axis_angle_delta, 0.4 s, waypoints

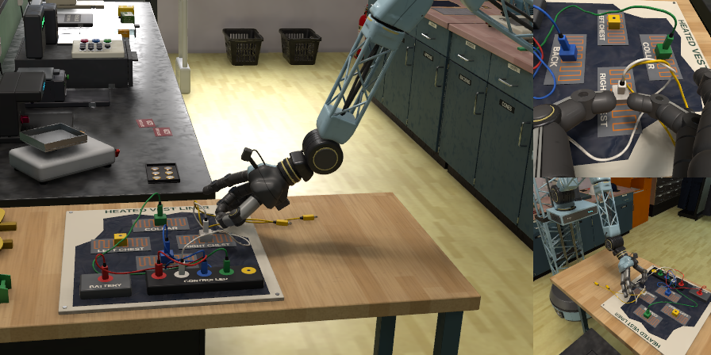R 907 -149 931, 81 -13 -58, -14 -99 3, 12, tips 0 -19 157, 30 96 175, 0 16 160, -30 95 176. Base. Camera 1180 1562 1701, -20 -91 -36, -98 20 4

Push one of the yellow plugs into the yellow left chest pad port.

position: -6.5 -0.8 4.3; rotation: 0.16 0.98 -0.12 14.8; gripper: 1.4; thumb: 0.0 -0.1 0.0; index: 0.0 2.6 -1.7; middle: 0.0 0.2 0.0; ring: 0.0 2.7 -1.8
base: 0.0 0.0 0.0
